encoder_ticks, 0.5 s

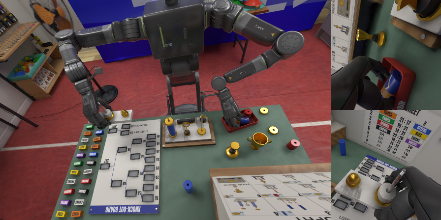R joints 124 80 -121 114 87 -50 42, 448 -325 1115, 0 30 -95, 100 0 0, 50, tips 15 14 125, 21 79 125, 4 79 125, -12 79 122, -28 78 109. L joints 71 49 -111 124 15 -91 73, 390 260 892, 7 53 -84, -99 12 0, 41, tips 14 -19 124, 24 -75 126, 6 -76 126, -10 -40 66, -21 -39 60. Torso joints 382. Base. Camera 828 28 1641, -59 -15 -80, -1 98 -18
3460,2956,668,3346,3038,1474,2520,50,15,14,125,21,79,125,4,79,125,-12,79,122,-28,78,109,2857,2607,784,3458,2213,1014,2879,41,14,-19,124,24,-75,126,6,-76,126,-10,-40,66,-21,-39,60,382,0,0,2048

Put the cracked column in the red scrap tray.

3462,2957,670,3346,3040,1471,2519,35,17,57,110,20,56,120,5,67,123,-12,73,121,-27,75,109,2895,2632,819,3510,2264,980,2844,45,15,-17,125,24,-75,126,6,-78,126,-10,-40,66,-21,-40,60,382,0,0,2048
